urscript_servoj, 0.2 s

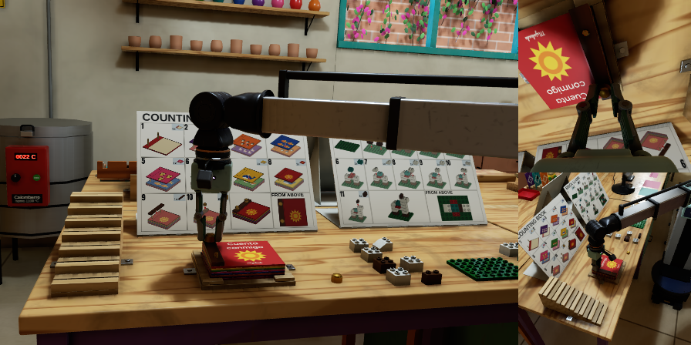R joints 35 90 192 192 0 -90 68, 739 -487 923, 0 -1 -100, 97 -23 0, 19. Torso joints 666. Camera 870 414 1202, -23 -96 -17, -97 23 5
servoj([0.6138, 1.5636, 0.192, 0.192, -0.0062, -1.5622, 1.1917])
rq_move(205)
set_torso([0.666])

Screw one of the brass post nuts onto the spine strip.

servoj([0.6132, 1.5613, 0.192, 0.192, -0.0060, -1.5637, 1.7854])
rq_move(234)
